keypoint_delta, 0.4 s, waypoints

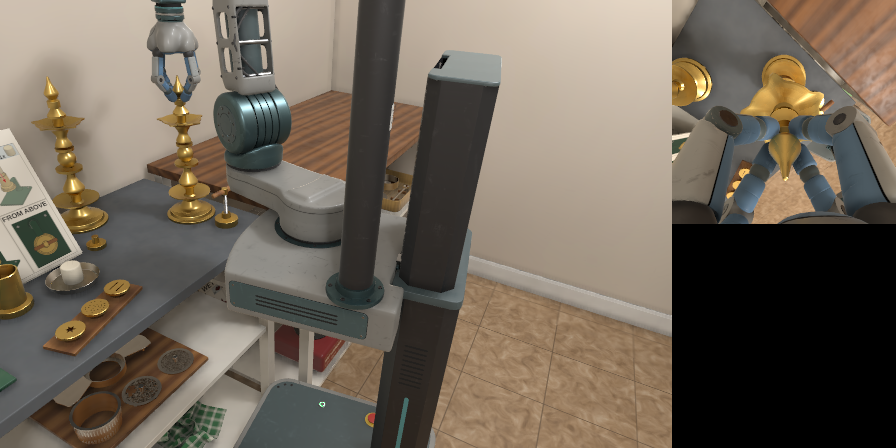R -354 299 1116, 0 100 0, 86 -1 -51, 20, tips 0 -19 156, 20 0 157, 0 19 156, -18 0 157. Base. Camera 579, 3 49 87, 100 -6 0

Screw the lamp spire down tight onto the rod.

R500500500493499498506499503t500498500i502500500m500502500r498500500 B500500500
